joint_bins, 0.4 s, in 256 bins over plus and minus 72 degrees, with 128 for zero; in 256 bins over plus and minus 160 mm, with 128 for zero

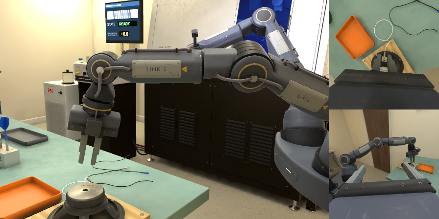R joints 32 25 21 90 54 92 65, 453 -157 333, -6 100 -7, 100 6 1, 110. L joints 4 65 2 24 -19 76 -80, 731 278 118, 23 -4 -97, -95 -23 -21, 17. Torso joints 466. Camera 509 939 389, 6 -97 -22, -100 -6 1

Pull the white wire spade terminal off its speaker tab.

128 128 128 128 128 128 128 255 128 129 128 129 128 126 128 39 128
